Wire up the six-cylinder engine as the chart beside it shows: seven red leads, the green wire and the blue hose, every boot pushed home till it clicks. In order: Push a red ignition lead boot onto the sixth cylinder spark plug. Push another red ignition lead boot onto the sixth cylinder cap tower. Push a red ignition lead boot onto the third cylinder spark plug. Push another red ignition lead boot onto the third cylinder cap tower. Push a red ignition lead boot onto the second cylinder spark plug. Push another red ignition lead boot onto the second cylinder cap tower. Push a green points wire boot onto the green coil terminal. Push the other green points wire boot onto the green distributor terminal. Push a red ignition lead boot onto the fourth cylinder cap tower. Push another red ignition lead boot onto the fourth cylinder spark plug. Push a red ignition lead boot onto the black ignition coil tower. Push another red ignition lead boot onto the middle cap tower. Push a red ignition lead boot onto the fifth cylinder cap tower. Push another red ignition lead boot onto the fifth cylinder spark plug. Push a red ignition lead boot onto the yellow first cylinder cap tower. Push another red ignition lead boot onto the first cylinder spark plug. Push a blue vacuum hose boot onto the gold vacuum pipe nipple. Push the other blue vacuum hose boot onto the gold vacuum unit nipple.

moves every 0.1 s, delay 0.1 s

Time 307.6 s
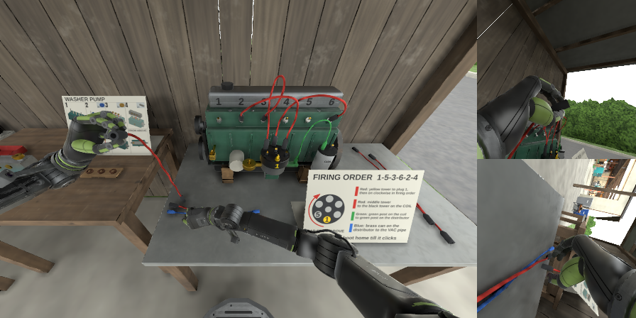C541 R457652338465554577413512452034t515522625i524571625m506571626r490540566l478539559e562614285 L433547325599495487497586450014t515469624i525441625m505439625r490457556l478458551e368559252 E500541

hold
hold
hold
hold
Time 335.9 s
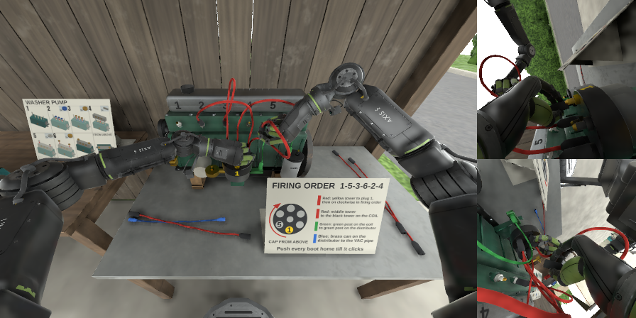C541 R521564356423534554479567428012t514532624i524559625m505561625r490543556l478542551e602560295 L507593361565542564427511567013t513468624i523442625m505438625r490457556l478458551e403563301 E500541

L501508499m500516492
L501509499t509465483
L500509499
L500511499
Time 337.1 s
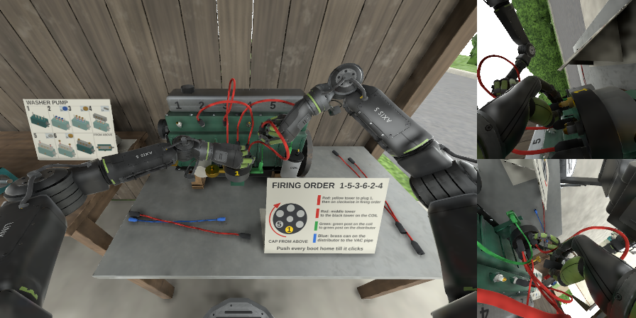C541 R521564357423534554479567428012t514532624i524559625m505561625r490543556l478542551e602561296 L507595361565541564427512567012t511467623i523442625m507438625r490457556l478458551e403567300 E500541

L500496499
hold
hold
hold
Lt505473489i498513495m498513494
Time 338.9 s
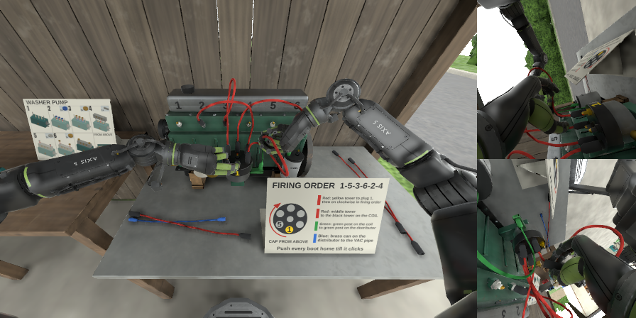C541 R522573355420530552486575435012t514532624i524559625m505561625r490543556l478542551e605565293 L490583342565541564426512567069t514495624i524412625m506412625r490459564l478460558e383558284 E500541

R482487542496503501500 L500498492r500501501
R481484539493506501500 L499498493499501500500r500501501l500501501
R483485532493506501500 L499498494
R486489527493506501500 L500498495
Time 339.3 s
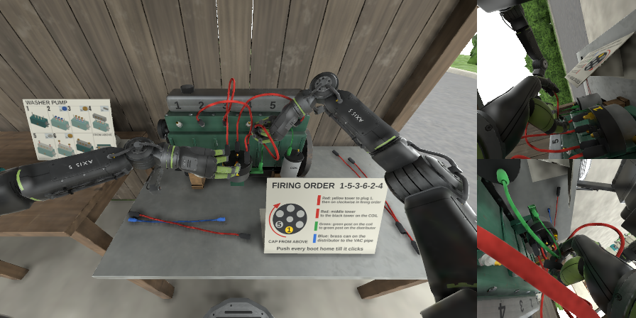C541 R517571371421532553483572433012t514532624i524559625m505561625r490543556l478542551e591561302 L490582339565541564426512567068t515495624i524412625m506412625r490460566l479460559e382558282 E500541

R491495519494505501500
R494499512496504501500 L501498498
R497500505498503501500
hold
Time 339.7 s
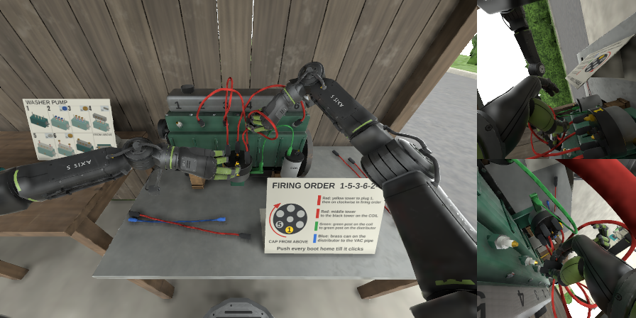C541 R513569381424536555478565427012t514532624i524559625m505561625r490543556l478542551e580556307 L490582338565541564427512567068t515495624i524412625m506412625r490460566l478461559e381557282 E500541

R500499499
hold
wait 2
R500500500
R500501501
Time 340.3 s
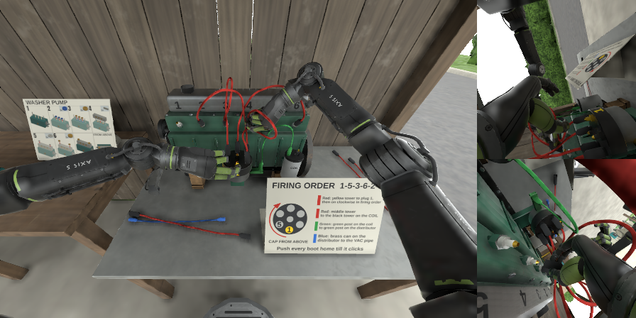C541 R512569381425536556477565427012t514532624i524559625m505561625r490543556l478542551e579556308 L490582338565541564427512567068t515495624i524412625m506412625r490460566l478461559e381557282 E500541

R501502503500501499500
R501503504
R501503503501501499500
R501503502
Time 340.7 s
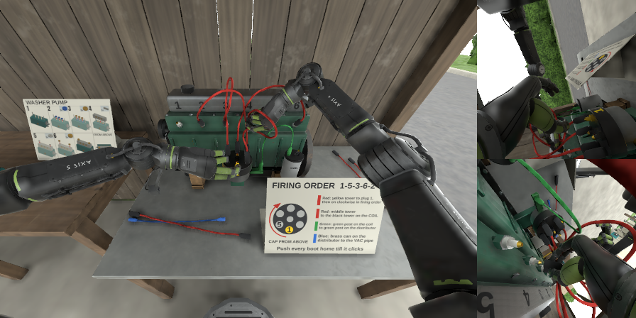C541 R513570383426536556477565427012t514532624i524559625m505561625r490543556l478542551e578556308 L490582338565541564427512567068t515495624i524412625m506412625r490460566l478461559e381557282 E500541

R501503502
R500503503500500500500
R499503502
R499503502
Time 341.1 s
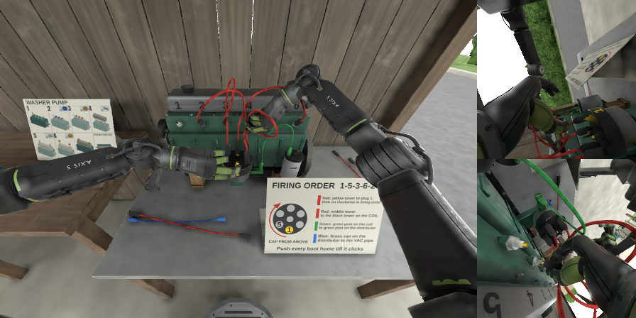C541 R513571384426536557477565428012t514532624i524559625m505560624r490543556l478542551e577556308 L490582338565541564427512567068t515495624i524412625m506412625r490460566l478461559e381557282 E500541

R500503502
R500503502
R500499498
hold
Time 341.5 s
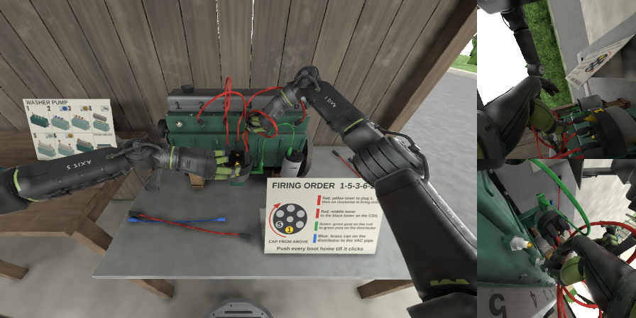C541 R513572386426536557477565428012t515532624i524559625m505560624r490543556l478542551e576556309 L490582338565541564427512567068t515495624i524412625m506412625r490460566l478461559e381557282 E500541

hold
hold
hold
hold
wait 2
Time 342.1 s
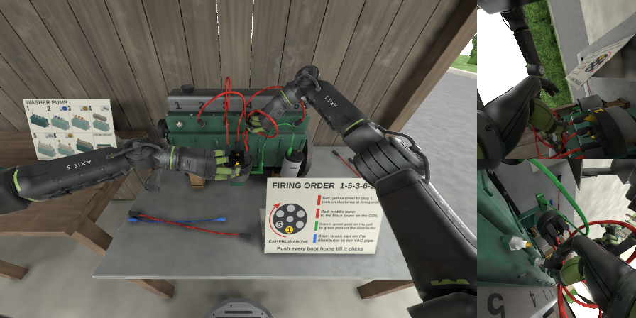C541 R513572385426536557477566428012t515532624i524559625m505560624r490543556l478542551e577556309 L490582338565541564427512567068t515495624i524412625m506412625r490460566l478461559e381557282 E500541

R500501500500500501500t504533485i497483493m500484493
R501503501499500501500t505536483i497482492m500482492
R501504501499500501500
R501505501499500501500t505537482i496482492
R502506503m500482491
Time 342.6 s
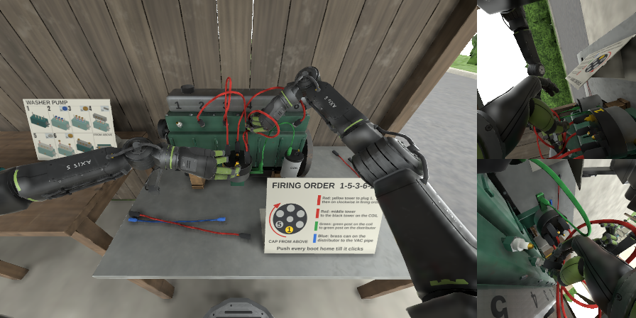C541 R513572386425536556476565427012t515532624i525558625m505560625r490543556l478542551e576556309 L490582338565541564427512567068t515495624i524412625m506412625r490460566l478461559e381557282 E500541

R502507504t505538482
R502508506
R502508507
R502509508
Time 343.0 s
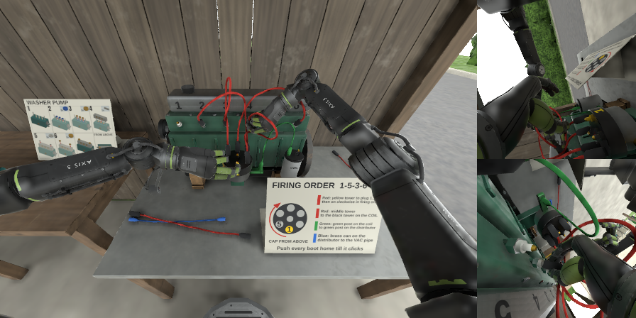C541 R513574387425536555476564427012t513531624i525556624m510560624r490543556l478542551e574556310 L490582338565541564427512567068t515495624i524412625m506412625r490460566l478461559e382558283 E500541

R502510510
R502512511
R501512512
hold
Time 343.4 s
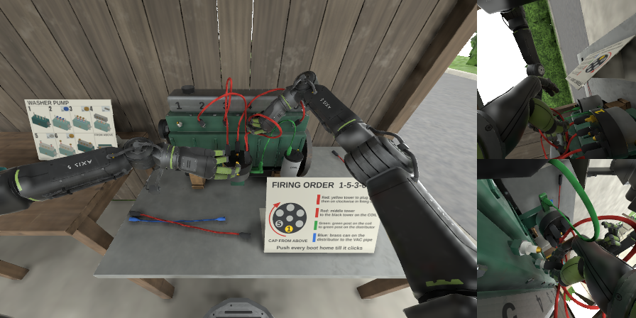C541 R513575389424535555477564427011t511531624i525555624m510560624r490543556l478542551e572556311 L490582339565541564427512567068t515495624i524412625m506412625r490460566l478461559e382558284 E500541

R501509509
R500506506
R501502503
R501500500
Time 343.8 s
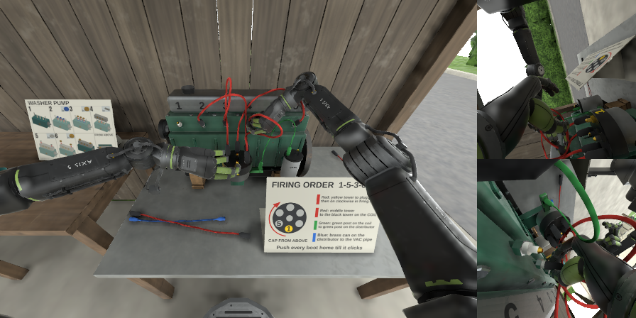C541 R514575389424535555476564427011t511532624i525555624m510560624r490543556l478542551e572556312 L490582339565541564427512567068t515495624i524412625m506412625r490460566l478461559e382558284 E500541

R500499499
R500499499
hold
hold
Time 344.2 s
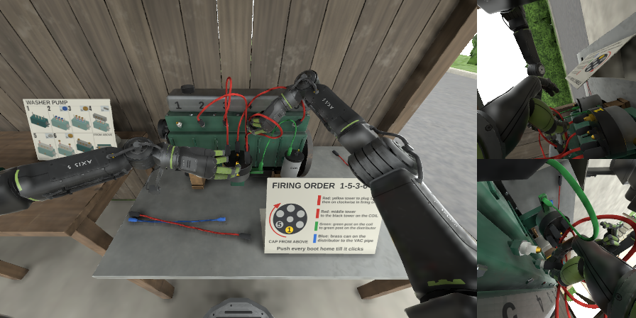C541 R514575387425536555476564427011t512531624i525555624m510560624r490543556l478542551e574556309 L490582338565541564427512567068t515495624i524412625m506412625r490460566l478461559e382558282 E500541

R501499499t507534485i496488495m495485493
Rt504512496i498504500m496500499r500499504l500499501
R501498499t503484501i500524502m499519501r500496506l500499504
R503497496t504474500i502530501m500526500r500498505l501498505
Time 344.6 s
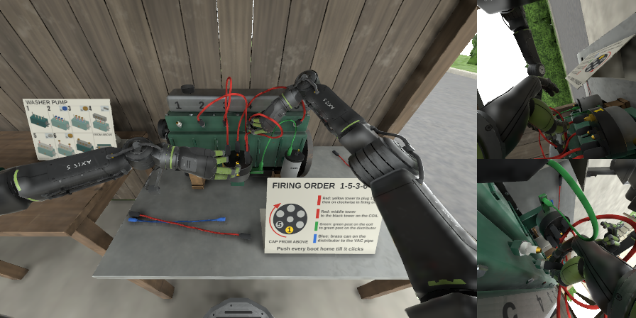C541 R514575387425536556476564427013t511531624i524557624m507561625r490543557l478542551e575556309 L490582338565541564427512567068t515495624i524412625m506412625r490460566l478461559e382557282 E500541

R511494490t503470500i500530500m500528501
R520490483t501484499i499515499m498522499r500500502
R530485477t500496500i499504500m498515499r500500502l500500502
R536482472500500501500i500498500m498510499r500500502 L500498498
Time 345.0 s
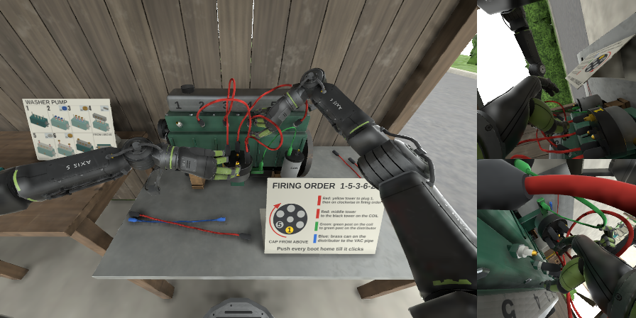C541 R518573383425536556476564427071t515504624i524590625m507589625r490540562l479540556e581557307 L490582338565541564427512567068t515495624i524412625m506412625r490460566l478461559e382557282 E500541

R536482469499501502500r500500502l500500502 L497497495
R532485466497503502500m500499500r500500502 L492494492
R522489459493506504500m501492501 L483488488501501502500
R513492453490509507500m501491501l500500501 L474483484502502505500
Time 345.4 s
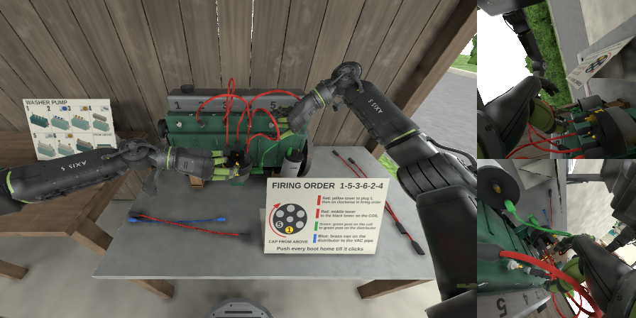C541 R533566371426536557473562427073t515505625i524588625m505598624r490540565l478540558e598559298 L488581336565541564427512567068t515495624i524412625m506412625r490460566l478461559e380557280 E500541

R509494450489510508500 L471481484503502506500
R508494449488510508500 L471481486502502505500
R508494451487510508500m500499500 L471481488501502505500
R509494453487510508500 L471481488501502505500
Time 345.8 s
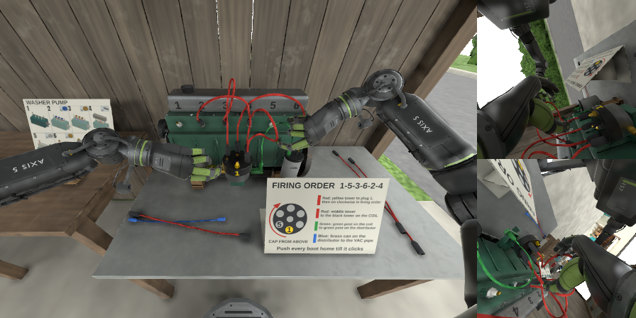C541 R538563350432537563456547424069t515505625i524588625m506589625r490540566l478540559e614563284 L476573330564544564428504569068t515495624i524412625m506412625r490460566l478461559e373552270 E500541

R510494456487510508500 L471480488501501504500
R511492460487510508500 L472480488500500503500
R512491465487510508500 L473480488499499503500
R513491469487509508500 L475481488
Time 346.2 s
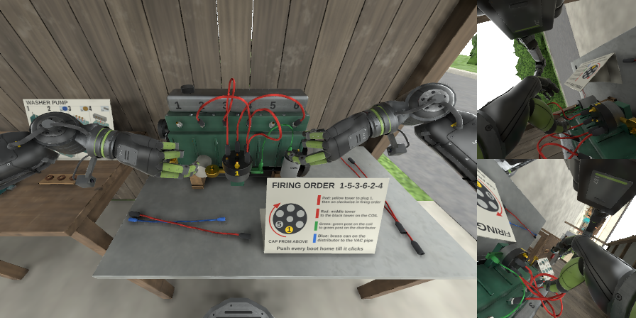C541 R542561331437542566439526425069t515505625i524588625m506589625r490540566l478540559e625563266 L463565325562547563429499570068t515495624i524412625m506412625r490460566l478461559e369550259 E500541

R512492476487508507500 L478483489499498501500
R510493482489508506500 L483485491498498501500
R507495490491506504500 L489491494
R504497495493504503500 L494495497499499500500
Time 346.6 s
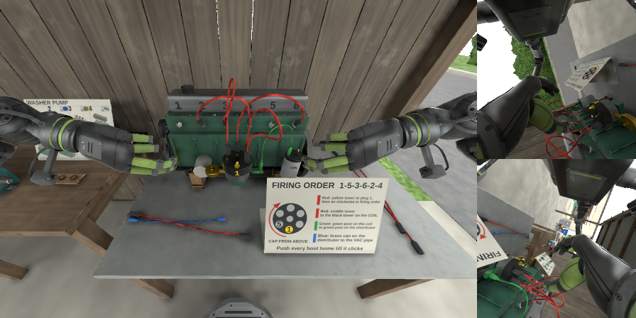C541 R547558321442547566427506431069t515505625i524588625m506589625r490540566l478540559e631559252 L454558321559549564427499569068t515495624i524412625m506412625r490460566l478461559e367550252 E500541

hold
hold
hold
hold
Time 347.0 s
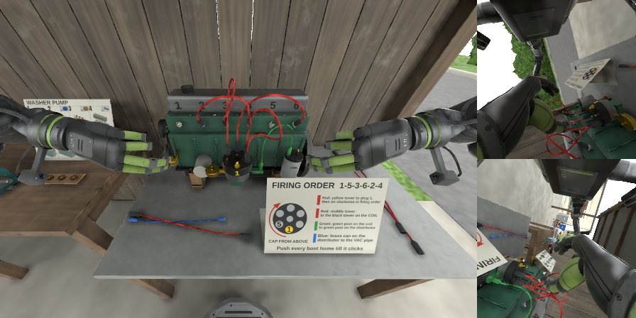C541 R548558319443550565425500434069t515505625i524588625m506589625r490540566l478540559e631558250 L452557320559550564427500568068t515495624i524412625m506412625r490460566l478461559e367550251 E500541

hold
B500497500
B499491500
B499483500
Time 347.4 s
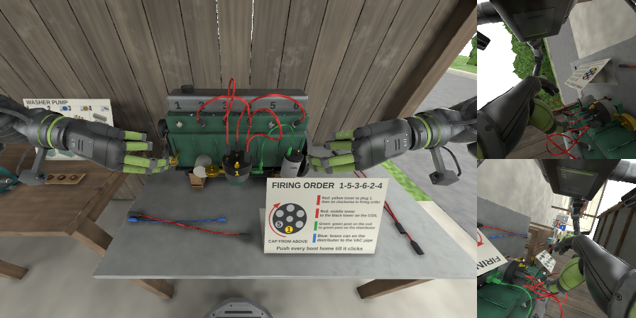C541 R548558319443550565425500434069t515505625i524588625m506589625r490540566l478540559e632558250 L452557321559550564427500568068t515495624i524412625m506412625r490460566l478461559e367550251 E500541

B498476500
B498470500
B497464500
B497458500
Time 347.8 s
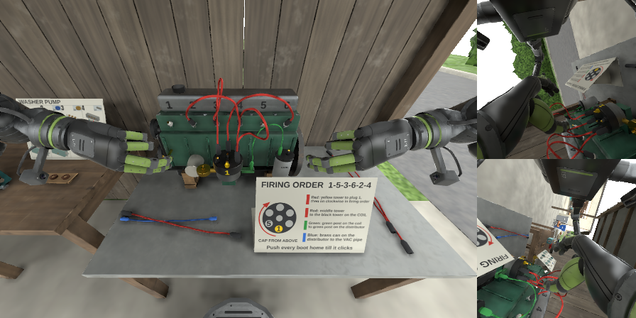C541 R548558320443550565425500434069t515505625i524588625m506589625r490540566l478540559e630558250 L453557321559550564427500568068t515495624i524412625m506412625r490460566l478461559e365550251 E500541

B497454500
B497450500
B496444501
B496441501
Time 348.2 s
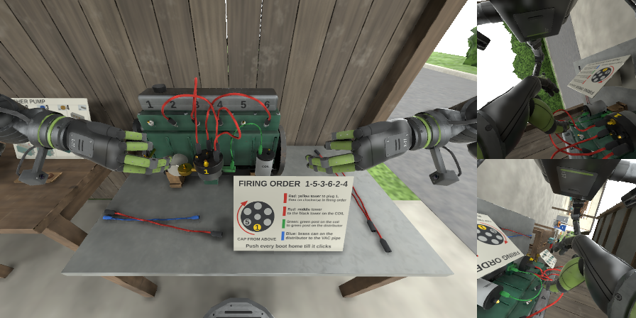C541 R548558319443550565425500434069t515505625i524588625m506589625r490540566l478540559e629558250 L452557321559550564427500568068t515495624i524412625m506412625r490460566l478461559e364550251 E500541

B495438500
B495437500
B495434500
B496433500
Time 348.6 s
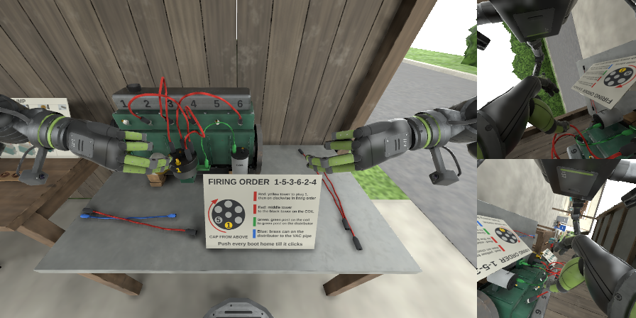C541 R548558320443550565425500434069t515505625i524588625m506589625r490540566l478540559e628558251 L452557321559550564427500568068t515495624i524412625m506412625r490460566l478461559e363550251 E500541

B495434500
B495434500
B495435500
B496437500
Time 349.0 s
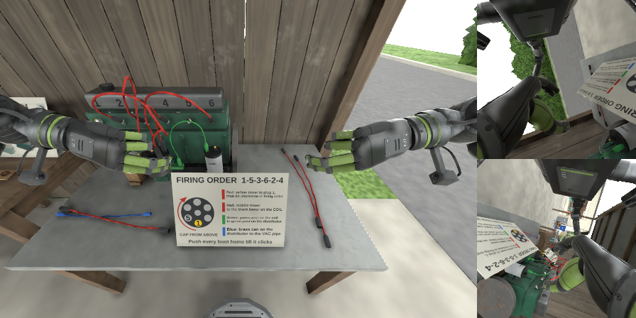C541 R548558319443550565425500434069t515505625i524588625m506589625r490540566l478540559e628558250 L452557321559550564427500568068t515495624i524412625m506412625r490460566l478461559e363550251 E500541

B496440501
B496444501
B496448500
B497452500
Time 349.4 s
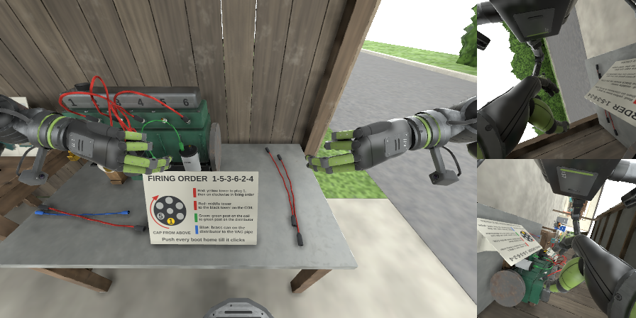C541 R548558319443550565425500434069t515505625i524588625m506589625r490540566l478540559e628558250 L452557321559550564427499568068t515495624i524412625m506412625r490460566l478461559e363550251 E500541

B497457500
B497462500
B497468500
B498474500
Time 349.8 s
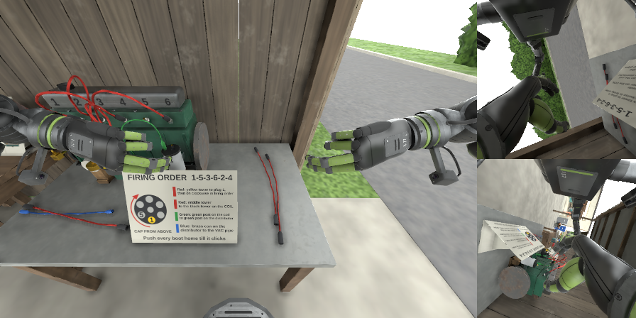C541 R547558319443550565425500434069t515505625i524588625m506589625r490540566l478540559e629558250 L452557321559550564427499568068t515495624i524412625m506412625r490460566l478461559e364550251 E500541

B499480500
B499488500
B500495500
hold
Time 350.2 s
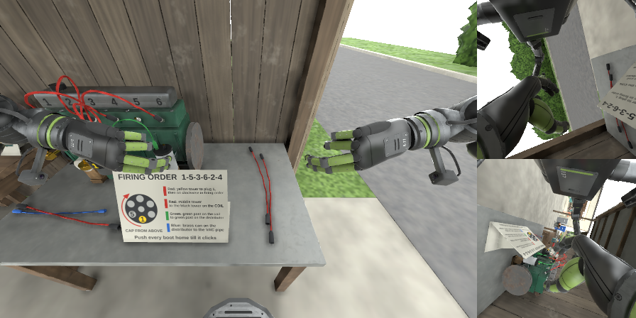C541 R547558319443550565425500434069t515505625i524588625m506589625r490540566l478540559e630558250 L452557321559550564427499568068t515495624i524412625m506412625r490460566l478461559e365550250 E500541

hold
hold
hold
R501503498496503499500t500503500i500496500m500496500
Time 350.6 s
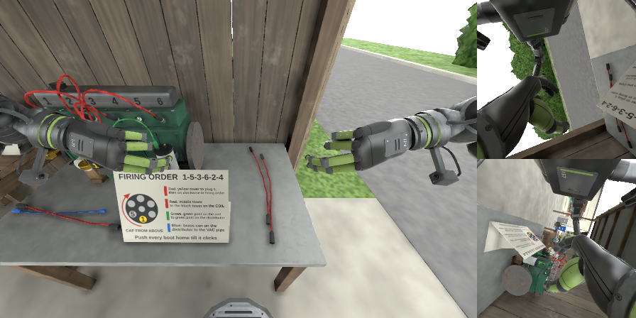C541 R548558319443550565425500434069t515505625i524588625m506589625r490540566l478540559e632558250 L452557321559550564427500568068t515495624i524412625m506412625r490460566l478461559e367550251 E500541

R499509498492505497500t500511500i500488500m500488500
R496520498489507496500t500511500i500488500m500488500
R494531498486509495500t500510500i500488500m500488500
R494539498485510495500t500510500i500495500m500495500
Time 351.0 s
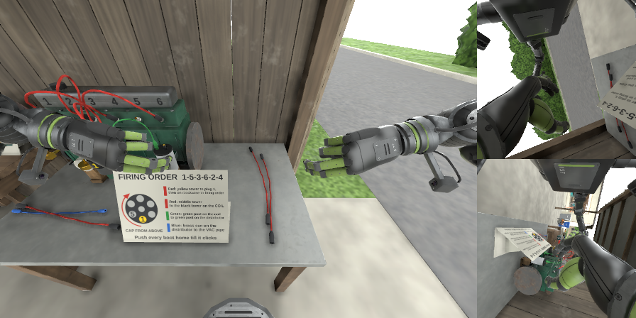C541 R547565319451561562420495441047t515515625i524577625m506577625r490540566l478540559e631558251 L452557321559550564427500568068t515495624i524412625m506412625r490460566l478461559e367550251 E500541

R495543498486509495500t500504500i500495500m500495500
R495546499486509495500t500503500
R494547499485510496500t500502500i499497500
R494547501485510496500t501511498i499494499m500495499r500500498l501500498
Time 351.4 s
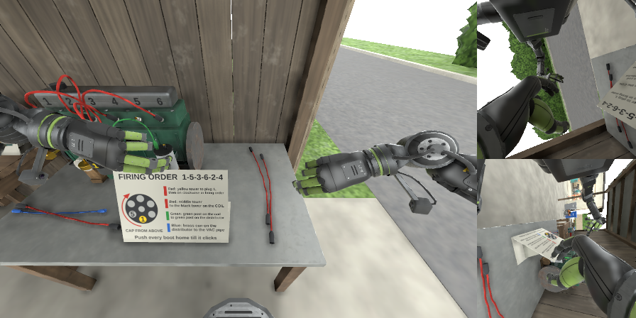C541 R545585318464576553411489455035t515521625i524571625m506571625r490540566l478540559e631561251 L452557321559550564427500568068t515495624i524412625m506412625r490460566l478461559e367550251 E500541

R494547502485509496500t500505499i500498500m500498500r500501500l501499500
R494546503485509496500t500499500i500501500m500501500r500500501
R494545503485510495500r500500501
R494544504486510495500i500502500
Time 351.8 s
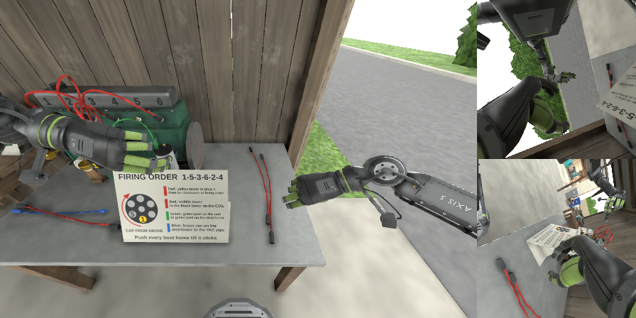C541 R543606319475589538405486471029t515525624i524569625m506570625r490540566l479539559e629566256 L452557321559550564427500568068t515495624i524412625m506412625r490460566l478461559e367550251 E500541

R495543505486509496500
R495542505485509496500
R495541506485509496500
R495540506485509496500
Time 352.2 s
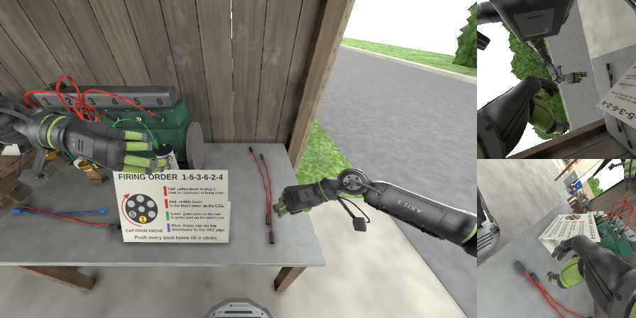C541 R541626321485597520402487488032t515523624i524570625m506571625r490540566l479539559e624574264 L452557321559550564427500568068t515495624i524412625m506412625r490460566l478461559e367550251 E500541

R496537506486509496500e486513517
R496536506486510497500e485512517
R496535507486509497500
R497533505486508497500
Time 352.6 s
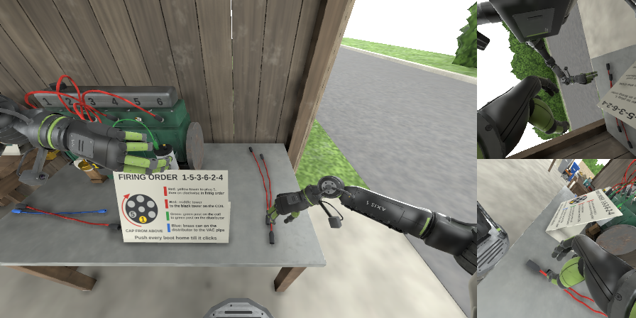C541 R539643323491600499401491504032t515523624i524570625m506571625r490540566l479539559e618581271 L452558321559550564427500568068t515495624i524412625m506412625r490460566l478461559e367550250 E500541

R498528504488508497500
R499523502490506497500
R500516501493504498500
R500507500
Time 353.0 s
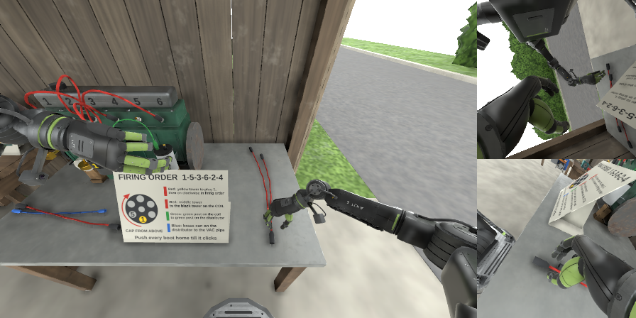C541 R539655324494598482401497515032t515523624i524570625m506571625r490540566l479539559e612586277 L452558320559550564427500568068t515495624i524412625m506412625r490460566l478461559e367550250 E500541

R500502499500501500500
hold
hold
R496505493500498500500
